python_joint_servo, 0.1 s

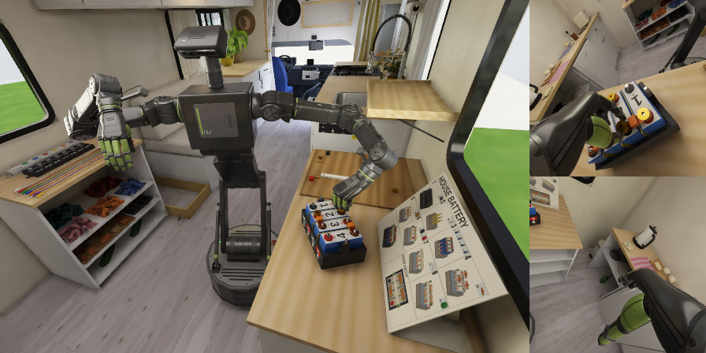R joints 86 63 -46 129 -92 95 -139, 380 -210 382, 0 -1 -100, 92 39 0, 96, tips 15 -12 123, 21 106 124, 4 106 125, -13 107 122, -28 104 102. L joints -19 80 15 88 117 -81 -87, 341 473 138, 1 0 -100, -22 97 0, 5, tips 6 -32 125, 26 -60 126, 6 -45 70, -10 -41 62, -22 -40 56. Torso joints 458. Base. Camera 1005 281 726, -82 -10 -56, -7 100 -7
right.servo_j([1.498, 1.091, -0.810, 2.251, -1.601, 1.660, -2.429])
right.gripper.move(0.096)
right.move_thumb(0.015, -0.012, 0.123)
right.move_index(0.021, 0.106, 0.124)
right.move_middle(0.004, 0.106, 0.125)
right.move_ring(-0.013, 0.107, 0.122)
right.move_little(-0.028, 0.104, 0.102)
left.servo_j([-0.337, 1.388, 0.269, 1.531, 2.049, -1.417, -1.513])
left.gripper.move(0.005)
left.move_thumb(0.006, -0.032, 0.125)
left.move_index(0.026, -0.060, 0.126)
left.move_middle(0.006, -0.045, 0.070)
left.move_ring(-0.010, -0.041, 0.062)
left.move_little(-0.022, -0.040, 0.056)
torso.move(0.458)
base.move(0.000, 0.000, 0.000)

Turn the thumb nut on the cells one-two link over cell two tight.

left.servo_j([-0.335, 1.390, 0.265, 1.530, 2.050, -1.415, -1.515])
left.gripper.move(0.000)
left.move_thumb(0.005, -0.042, 0.123)
left.move_index(0.026, -0.051, 0.123)
